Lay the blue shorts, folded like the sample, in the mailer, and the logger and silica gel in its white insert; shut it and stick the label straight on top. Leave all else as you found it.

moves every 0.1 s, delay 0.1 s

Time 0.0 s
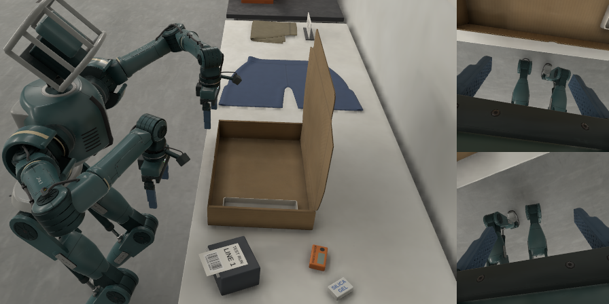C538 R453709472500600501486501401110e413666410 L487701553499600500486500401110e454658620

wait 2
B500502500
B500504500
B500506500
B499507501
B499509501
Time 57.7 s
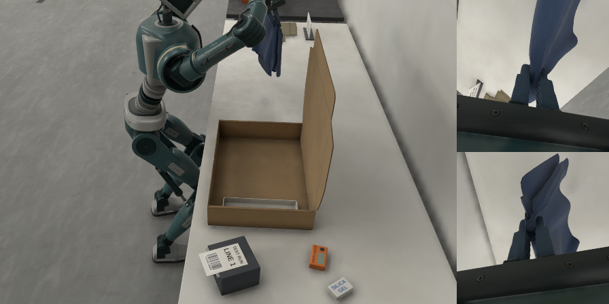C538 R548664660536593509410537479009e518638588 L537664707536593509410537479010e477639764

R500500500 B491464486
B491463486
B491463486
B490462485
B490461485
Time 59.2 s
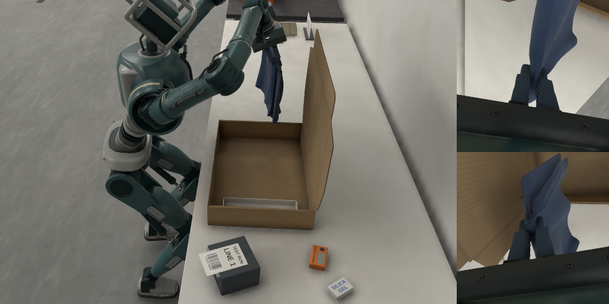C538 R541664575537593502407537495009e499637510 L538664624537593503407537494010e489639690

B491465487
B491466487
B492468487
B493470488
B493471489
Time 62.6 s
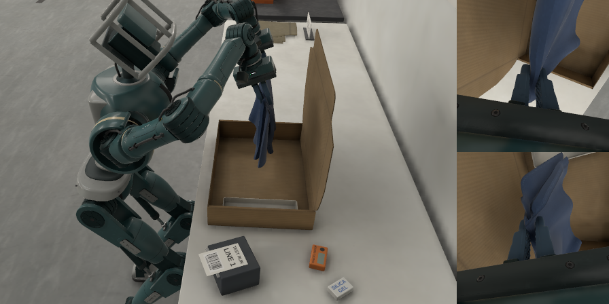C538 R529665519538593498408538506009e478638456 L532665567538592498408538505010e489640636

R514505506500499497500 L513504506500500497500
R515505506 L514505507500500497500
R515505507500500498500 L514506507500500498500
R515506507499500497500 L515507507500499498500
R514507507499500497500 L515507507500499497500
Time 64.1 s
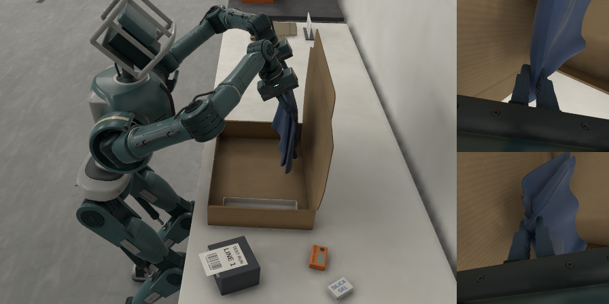C538 R550677527549587497413549504009e487643464 L552678576549587498413549505010e492649642

R507514501 L507514502500500498500
R507515501500500498500 L506515501
R507515501 L506514501500500498500
R506514501500500499500 L506514501
R504512501500500499500 L505512501500500499500
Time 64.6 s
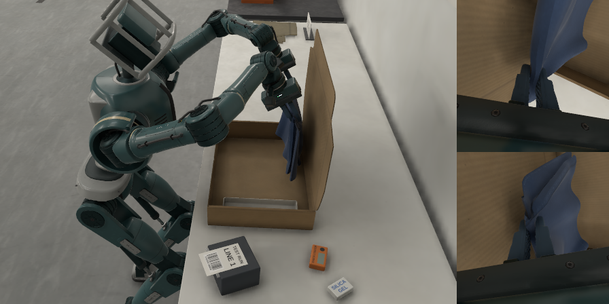C538 R554686528551586498414551504009e489647464 L556686576551586497414552504010e494653644

R503511501 L504511501500500499500
R503509500500500499500 L503509501
R502507500 L502507501500500499500
R501503500500500499500 L501503500
hold
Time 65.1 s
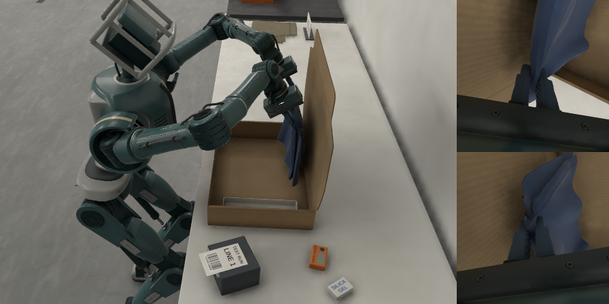C538 R556692528552585497415553504009e491650464 L558692577553585497415553505010e495656644

hold
hold
R500500500
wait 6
R499501500500500501500 L500501500
R499502500 L499503500500500501500
R498504500500500502500 L498505501500500503500e499498499
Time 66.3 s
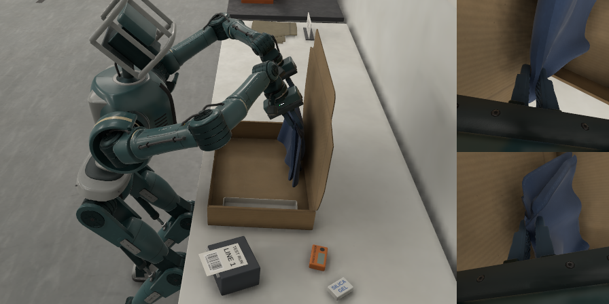C538 R556692528552585498415552504009e491650464 L558693577553585497415553505010e495656644

R498506500500500503500e500500501 L498505501500500503500
R497506500500500504500 L497505500500500503500
R496505500500500504500 L496506500500500504500
R494506500500500505500 L494506501500500505500
R492506500500500506500 L491505500500500506500
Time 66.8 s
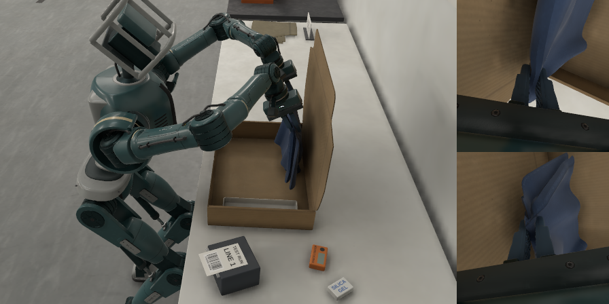C538 R554695528546589498412546504009e491651465 L557696577547588497412547505010e495656644

R488505501501500507500 L489505501501500507500
R487505501501500507500 L487505501501500508500
R488506500500500507500 L488506500500500507500
R490507500500500507500 L490507500500500506500
R493507500500500506500 L493508501500500506500
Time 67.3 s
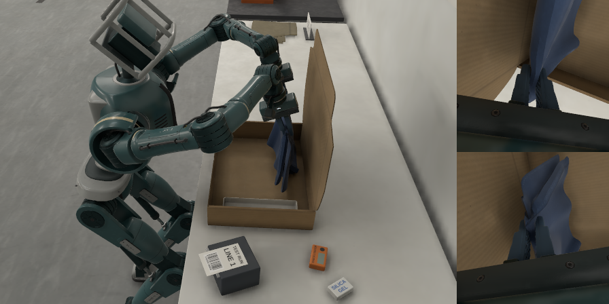C538 R548699529535594499406535504009e492652465 L550699577535594498406535505010e495657644

R495508500500501505500 L495508501501500505500
R496510500500501504500 L496510500501500505500
R497512500500500504500 L497511500500500504500
R497512500500500504500 L498512500500500504500
R497511500500500504500 L498511500500500504500
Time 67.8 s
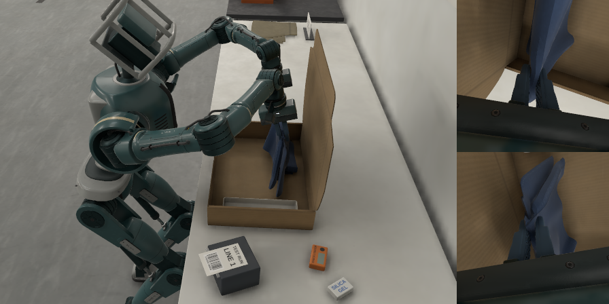C538 R546704529526597499404526505009e493655465 L548705577526597498404526505010e496659643

R498510500500500503500 L498510500500500503500
R499510500501500503500 L498510500500500502495
R499508500 L499508500
R499506500500500501500 L499506500500500501500
hold
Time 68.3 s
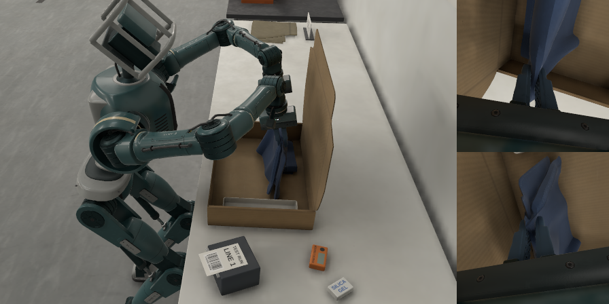C538 R545709529521598499402521505009e495658465 L547710577522598499402522505008e498662643

L500501501
R500500500
hold
hold
hold
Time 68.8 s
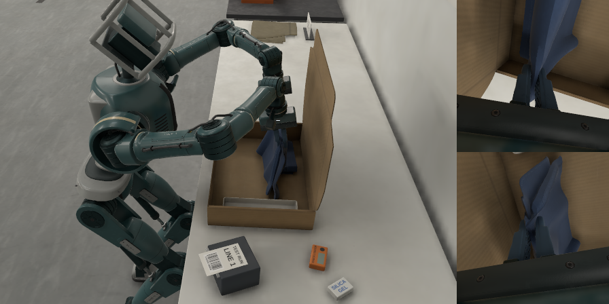C538 R545710529521598499402521505009e495658465 L547711577521598498402521505008e498663643

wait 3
R497500500 L497500500
R493501500500500499500 L493501500500500499500
R490501500500500498500 L490501500500500498500e495495505
R488501500500500498500 L488501501500500497500e494496507
R487502501500500497500 L487502501500500497500
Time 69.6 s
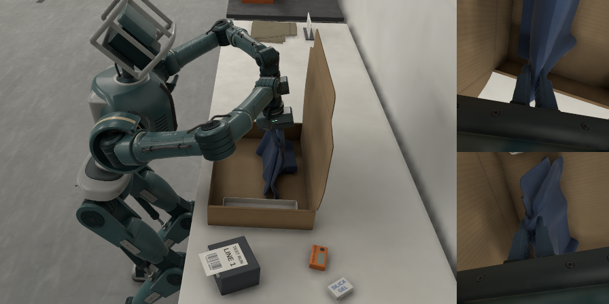C538 R542710529523597499403523505009e494658464 L545711577522597499403523505008e497662645

R486502501500500497500 L486502501500500497500
R486502501500500497500 L486502501500500497500
R486501501500500497500e495493495 L486502500500500497500
R486502501499500496500 L486502501500500496500
R486502501499500496500 L486502501500500496500
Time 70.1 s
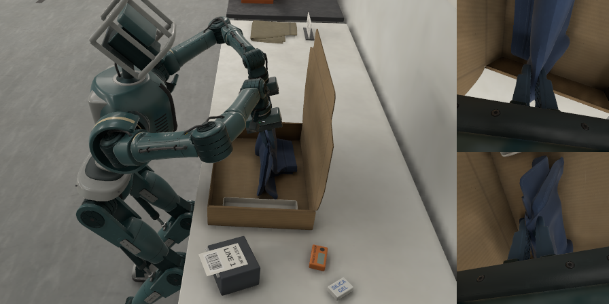C538 R535712529529596499404529505009e492656460 L537712578528596498404528505008e494662649

R485502501500500496500 L486502500500500496500
R485502500500500496500 L485502500500500495500
R485502500500500495500 L485502501500500495500
R486501501500500495500 L486502501500500495500
R487501501500500496500 L487501501500500496500
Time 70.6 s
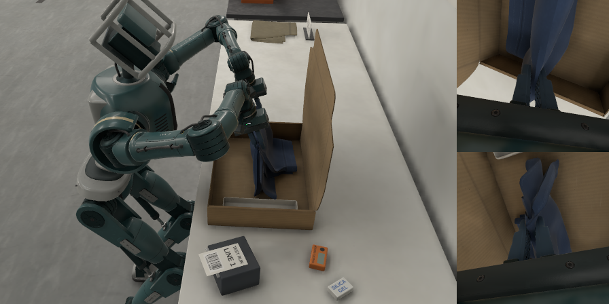C538 R526713530537593498407537504009e490653458 L529713578537593498407537505008e491662653

R488501501500500496500 L488501501500500496500
R490501501500500497500 L490501500500500496500
R493501500500500498500 L493501500
R496501500 L496501500500499499500
hold
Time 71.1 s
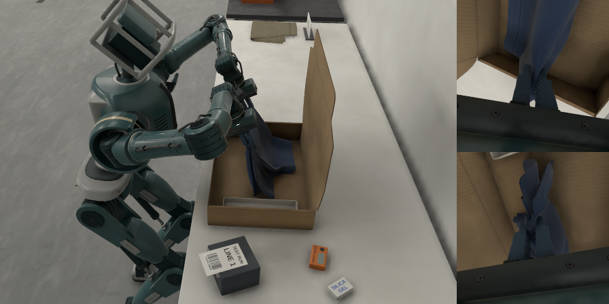C538 R521714530543590498410543504009e489652458 L523714579543590498410543505008e489662654

hold
hold
R500500500500500499500
hold
R499499500 L499500500
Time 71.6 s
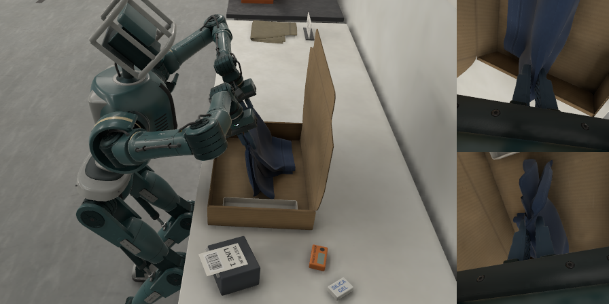C538 R520714530544590498410544504009e489652458 L523714579543590498410543504008e489662654

R496500500500500501500 L496500501e497497502
R492500500500500502500 L492500501500500501500e497496501
R489501500500500502500 L489501501500500503500
R486502501500500503500 L487502501500500503500
R485503501500500504500 L485503500500500503500
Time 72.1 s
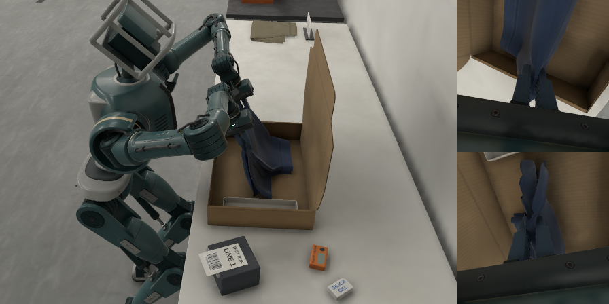C538 R516714530541591498409541504009e489652457 L519715579541591498409541504008e489661655

R485503501500500503500 L485503500500500503500
R485503501500500503500 L485503500500500503500
R486503501500500503500 L486503501500500503500
R488504501500501503500 L488504501500500503500
R489505501500500503500e500498501 L489505501500500503500
